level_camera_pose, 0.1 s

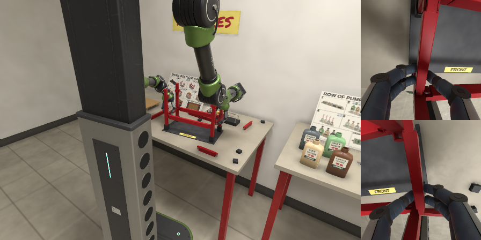R 250 601 1215, -14 99 -3, 85 10 -52, 10, tips 0 -16 146, 12 11 146, -12 12 145. L -70 622 1380, 8 98 -17, 88 -15 -44, 11, tips 0 14 145, 12 -14 145, -12 -14 145. Base. Camera 1477, 1 44 90, 100 -1 0
R563650554486599497585510448010t500500500i500500500m500500500 L482656595508598483588485456011t500500500i500500500m500500500 B500500500

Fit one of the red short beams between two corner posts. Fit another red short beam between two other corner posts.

R561650555488599499582510444000t500515494i500485493m500488495 L482656595508598483588485456000t500485494i500511496m500510497
